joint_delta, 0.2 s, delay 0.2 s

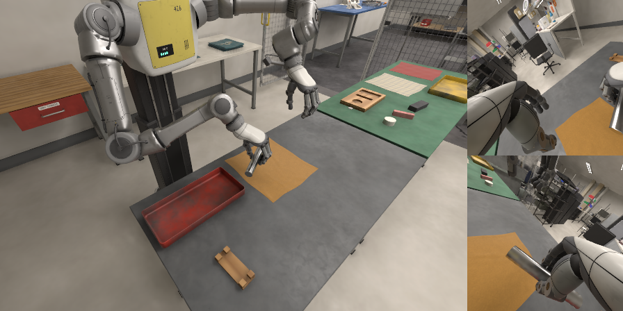R joints 27 24 -48 115 11 -78 45, 585 -46 147, 5 7 -100, 94 33 7, 20, tips 15 32 134, 24 68 135, 6 68 135, -11 69 131. L joints 75 58 -73 107 -124 63 -119, 627 132 273, 1 0 -100, -98 21 -1, 53, tips 13 -17 134, 25 -85 135, 6 -86 135, -11 -87 131. Torso joints 897. Base. Camera 928 -569 686, -50 57 -65, 76 65 -2

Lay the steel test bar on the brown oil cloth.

R492348402392313378693485t498526490i499486495m500492497r500496499 L403543470518418397487499t500500500i500500500m500501500r500500500 T501 B500500500
